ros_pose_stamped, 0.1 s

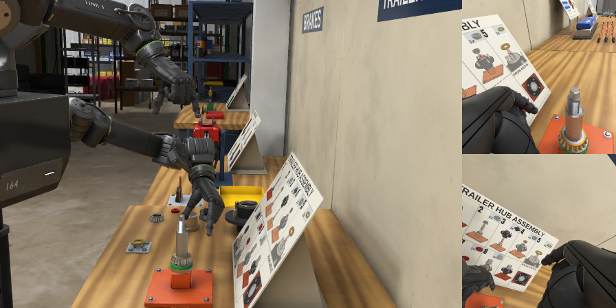R 457 73 1229, 0 0 -100, 100 0 0, 61, tips 13 -11 103, 13 89 104, 5 36 63, -9 34 56, -18 32 50. L 492 98 971, -18 -50 -85, -94 35 -1, 53, tips 13 5 104, 12 -84 105, 5 -36 62, -9 -33 55, -18 -33 50. Base. Camera 953 -880 1368, -35 91 -21, 93 37 2
right_pose: {position: {x: 0.4566, y: 0.0732, z: 1.2293}, orientation: {x: -0.707, y: -0.707, z: 0.002, w: 0.001}}
right_gripper: {position: 0.0606}
right_thumb: {thumb_x: 0.0127, thumb_y: -0.0106, thumb_z: 0.1032}
right_index: {index_x: 0.0129, index_y: 0.0888, index_z: 0.1039}
right_middle: {middle_x: 0.0051, middle_y: 0.0365, middle_z: 0.0628}
right_ring: {ring_x: -0.0086, ring_y: 0.0340, ring_z: 0.0560}
right_little: {little_x: -0.0184, little_y: 0.0325, little_z: 0.0504}
left_pose: {position: {x: 0.4918, y: 0.0978, z: 0.9712}, orientation: {x: 0.547, y: -0.791, z: 0.160, w: 0.223}}
left_gripper: {position: 0.0530}
left_thumb: {thumb_x: 0.0127, thumb_y: 0.0052, thumb_z: 0.1044}
left_index: {index_x: 0.0123, index_y: -0.0844, index_z: 0.1053}
left_middle: {middle_x: 0.0052, middle_y: -0.0365, middle_z: 0.0619}
left_ring: {ring_x: -0.0085, ring_y: -0.0332, ring_z: 0.0551}
left_little: {little_x: -0.0183, little_y: -0.0332, little_z: 0.0500}
base: {forward: 0.0000, left: 0.0000, turn_left: 0.000}

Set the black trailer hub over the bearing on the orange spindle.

right_pose: {position: {x: 0.4562, y: 0.0735, z: 1.2294}, orientation: {x: -0.707, y: -0.707, z: 0.001, w: 0.000}}
right_gripper: {position: 0.0607}
right_thumb: {thumb_x: 0.0125, thumb_y: -0.0103, thumb_z: 0.1033}
right_index: {index_x: 0.0128, index_y: 0.0889, index_z: 0.1042}
right_middle: {middle_x: 0.0051, middle_y: 0.0365, middle_z: 0.0627}
right_ring: {ring_x: -0.0087, ring_y: 0.0341, ring_z: 0.0559}
right_little: {little_x: -0.0182, little_y: 0.0324, little_z: 0.0503}
left_pose: {position: {x: 0.4735, y: 0.1544, z: 0.9709}, orientation: {x: 0.592, y: -0.771, z: 0.136, w: 0.192}}
left_gripper: {position: 0.0538}
left_thumb: {thumb_x: 0.0128, thumb_y: 0.0059, thumb_z: 0.1044}
left_index: {index_x: 0.0124, index_y: -0.0843, index_z: 0.1054}
left_middle: {middle_x: 0.0052, middle_y: -0.0363, middle_z: 0.0612}
left_little: {little_x: -0.0177, little_y: -0.0329, little_z: 0.0494}
